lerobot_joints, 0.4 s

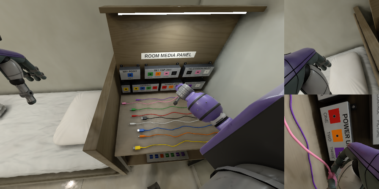R joints 16 44 1 98 -4 -66 8, 432 -539 870, -12 -67 -73, 99 -16 -1, 4, tips 17 33 106, 19 59 108, 6 45 63, -10 42 56. L joints 98 45 -50 122 63 -107 61, 468 152 1187, 0 0 -100, -100 0 0, 96, tips 15 12 123, 21 -106 124, 4 -106 125, -13 -107 122. Torso joints 484. Base. Head -27 46. Camera 131 -36 1376, 62 -31 -72, -45 -89 0
{"right_j1.pos": 15.8, "right_j2.pos": 43.8, "right_j3.pos": 0.9, "right_j4.pos": 98.5, "right_j5.pos": -3.9, "right_j6.pos": -66.2, "right_j7.pos": 8.3, "right_grip.pos": 4, "right_thumb_x.pos": 17.2, "right_thumb_y.pos": 32.9, "right_thumb_z.pos": 106.3, "right_index_x.pos": 19.1, "right_index_y.pos": 59.2, "right_index_z.pos": 108.5, "right_middle_x.pos": 6.3, "right_middle_y.pos": 44.7, "right_middle_z.pos": 62.5, "right_ring_x.pos": -10.3, "right_ring_y.pos": 42.5, "right_ring_z.pos": 55.6, "left_j1.pos": 98.0, "left_j2.pos": 45.0, "left_j3.pos": -49.8, "left_j4.pos": 121.6, "left_j5.pos": 63.0, "left_j6.pos": -107.4, "left_j7.pos": 60.6, "left_grip.pos": 100, "left_thumb_x.pos": 15.1, "left_thumb_y.pos": 12.0, "left_thumb_z.pos": 123.1, "left_index_x.pos": 21.1, "left_index_y.pos": -105.7, "left_index_z.pos": 124.2, "left_middle_x.pos": 4.0, "left_middle_y.pos": -106.2, "left_middle_z.pos": 125.3, "left_ring_x.pos": -12.5, "left_ring_y.pos": -106.9, "left_ring_z.pos": 121.5, "t1.pos": 483.7, "forward.pos": 0.0, "left.pos": 0.0, "turn_left.pos": 0.0, "pan.pos": -26.8, "tilt.pos": 45.8}

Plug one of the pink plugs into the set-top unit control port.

{"right_j1.pos": 14.6, "right_j2.pos": 51.8, "right_j3.pos": 0.0, "right_j4.pos": 101.8, "right_j5.pos": 12.8, "right_j6.pos": -58.0, "right_j7.pos": -3.6, "right_grip.pos": 0, "right_thumb_x.pos": 18.3, "right_thumb_y.pos": 45.1, "right_thumb_z.pos": 99.2, "right_index_x.pos": 20.9, "right_index_y.pos": 45.0, "right_index_z.pos": 99.6, "right_middle_x.pos": 6.3, "right_middle_y.pos": 44.6, "right_middle_z.pos": 62.8, "right_ring_x.pos": -10.2, "right_ring_y.pos": 42.4, "right_ring_z.pos": 55.5, "left_j1.pos": 98.0, "left_j2.pos": 45.0, "left_j3.pos": -49.8, "left_j4.pos": 121.6, "left_j5.pos": 63.0, "left_j6.pos": -107.3, "left_j7.pos": 60.6, "left_grip.pos": 100, "left_thumb_x.pos": 15.1, "left_thumb_y.pos": 12.0, "left_thumb_z.pos": 123.1, "left_index_x.pos": 21.1, "left_index_y.pos": -105.7, "left_index_z.pos": 124.2, "left_middle_x.pos": 4.0, "left_middle_y.pos": -106.2, "left_middle_z.pos": 125.3, "left_ring_x.pos": -12.5, "left_ring_y.pos": -106.9, "left_ring_z.pos": 121.5, "t1.pos": 483.7, "forward.pos": -0.1, "left.pos": 0.0, "turn_left.pos": 0.0, "pan.pos": -26.7, "tilt.pos": 45.8}
